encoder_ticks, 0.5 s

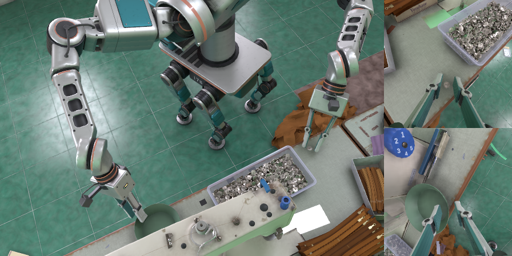R joints 72 121 -65 94 -77 60 -151, 425 -794 47, 37 -6 -93, -89 -30 -34, 33. L joints 113 -11 -81 62 -119 72 -22, 674 -264 36, 16 -55 -82, -96 -28 0, 26. Torso joints 105. Camera 855 -842 1063, -42 31 -85, 72 69 -11
2868,3426,1311,3120,1175,2732,327,33,3331,1921,1131,2750,693,2871,1794,26,105

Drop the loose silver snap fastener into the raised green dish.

2866,3418,1304,3121,1172,2717,336,33,3324,1922,1127,2751,690,2864,1796,26,105
